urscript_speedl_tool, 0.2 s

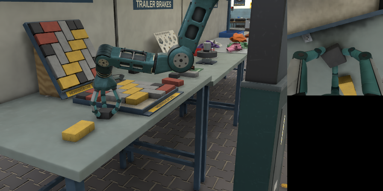R -160 385 1064, 0 100 0, 30 0 -95, 57, tips 0 -39 152, 26 15 151, -35 20 152. Base. Camera 414, -1 29 96, 100 2 0

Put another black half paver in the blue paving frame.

speedl(in_tool([0.000, 0.000, 0.000, 0.00, 0.00, 0.00]), a=5)
rq_move(183)
set_thumb([0.000, 0.000, 0.000])
set_index([0.006, 0.005, 0.010])
set_middle([0.000, 0.000, 0.000])
set_base([0.000, 0.000, 0.00])
